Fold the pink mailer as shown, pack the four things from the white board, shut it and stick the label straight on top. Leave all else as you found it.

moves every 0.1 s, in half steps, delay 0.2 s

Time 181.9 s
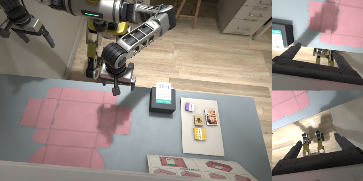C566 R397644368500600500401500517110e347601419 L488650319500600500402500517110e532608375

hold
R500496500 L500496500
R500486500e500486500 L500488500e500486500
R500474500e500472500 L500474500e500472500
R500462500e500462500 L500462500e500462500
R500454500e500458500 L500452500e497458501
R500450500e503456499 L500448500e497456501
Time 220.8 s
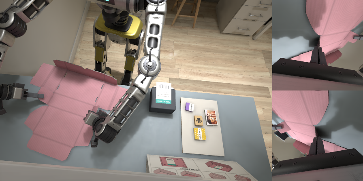C566 R393682318564575518423559524002e374626377 L457683298458575551423441524002e518627329

R501492503475504527500 L493486503466498494500e566462493
R502492504473506530500 L493486503461496494500e562462497
R501492503469506533500 L492486505457494493500e555464500
R501494506467508533500 L493486507454494494500
R503496507465510532500 L495488508454494497500
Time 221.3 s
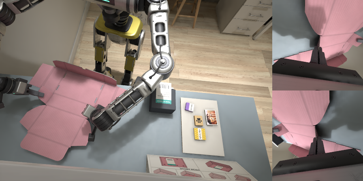C566 R394679318547588501413547516002e359616390 L455680299462588527420454537002e533618328

R502498508464510529500 L496490509454494501500
R501500510463506524500 L496492509456496505500
R496502509461500515500 L497496508459502512500
R493506510461494508500 L501498506465510518500
R493508510464486500500 L505500503471518522500e550506515
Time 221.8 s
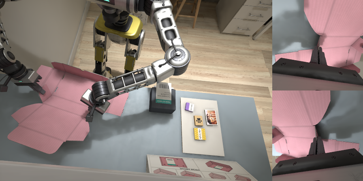C566 R395676320524592468405529509002e351612404 L454677301462592488417472548002e544611329

R493510507467480495500 L508502503476524525500
R491510506468474491500 L507504500478528524500
R490510505468470491500 L507504497479532522500
R490512505468468494500 L506504499477536521500
R491512503469468499500 L506506499478536519500
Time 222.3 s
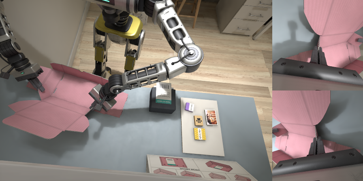C566 R393677323538575446407533482002e346617418 L456677302438575477435468569002e557616335

R490510501470470502500 L506508499477534516500
R491510499472468506500 L504508498475536513500e519550519
R491510499471466508500 L505508496472538510500
R493510500470464509500 L505508496470540509500
R493510500471462512500 L503506495470540507500
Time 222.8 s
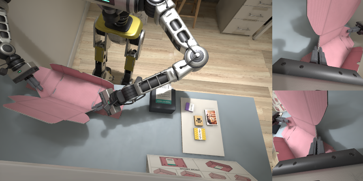C566 R391678324556558441417530452002e346624424 L457678301420558485462470587003e563623339

R493510500472462513500 L502506494468540505500
R494508498473464516500 L502508494468538505500
R495508497476468518510e508508477 L500508496469536504500
R500514500499486528507 L499504497478522500500
R503520502522508540500
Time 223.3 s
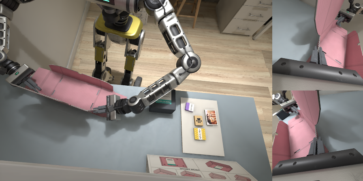C566 R388679323573545448439506421002e349634420 L458679300410545502499493600002e561640344

R504522505531522541503 L503504499496502495500
R506524506533528538500
R506530506532528535500
R504530505530526531500
R501526503519518519500
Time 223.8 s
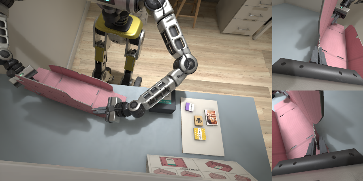C566 R390684324552572453432502427012e347624418 L458679300410544506506499600002e560641343

R500520500509508508488
R499516502 L501504498
hold
hold
hold
